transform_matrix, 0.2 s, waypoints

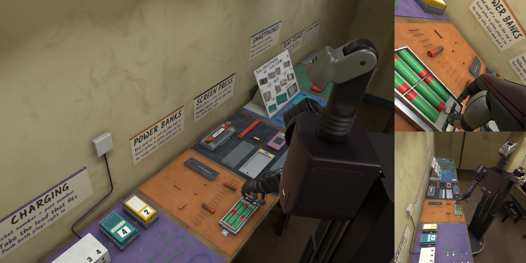R 166 -286 879, -6 -10 -99, 86 -52 0, 12, tips 13 22 104, 13 57 105, 6 36 62, -8 34 55, -18 33 50. Base. Camera 275 568 1885, 10 -78 -62, -99 -15 2
matrix: 0.514 0.855 -0.063 0.166 0.849 -0.518 -0.102 -0.286 -0.120 -0.001 -0.993 0.879; gripper: 0.012; thumb: 0.013 0.022 0.104; index: 0.013 0.057 0.105; middle: 0.006 0.036 0.062; ring: -0.008 0.034 0.055; little: -0.018 0.033 0.050
base: 0.000 0.000 0.000

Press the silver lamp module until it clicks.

matrix: 0.518 0.855 0.004 0.166 0.855 -0.518 -0.004 -0.286 -0.001 0.006 -1.000 0.886; ring: -0.008 0.033 0.056
base: 0.000 0.000 0.001
